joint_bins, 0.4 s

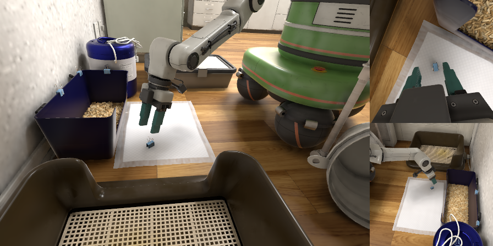R joints -21 -6 -18 74 -3 -50 2, 643 190 92, 24 19 -95, 62 -79 0, 48. Torso joints 34. Camera 629 732 437, -15 -84 -52, -99 14 6

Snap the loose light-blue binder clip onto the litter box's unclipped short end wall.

128 127 129 131 129 126 126 131 122
